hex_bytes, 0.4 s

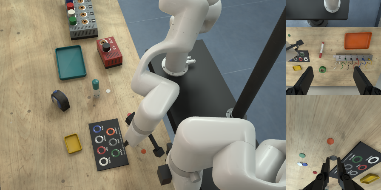R 31 1047 551, -15 98 15, -72 0 -70, 17. L 130 813 300, 0 100 0, 28 0 -96, 89. Camera 1948, 5 82 58, 100 -6 0

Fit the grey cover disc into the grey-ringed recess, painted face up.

57A9F085B7307444F1DA3801800800800800800000
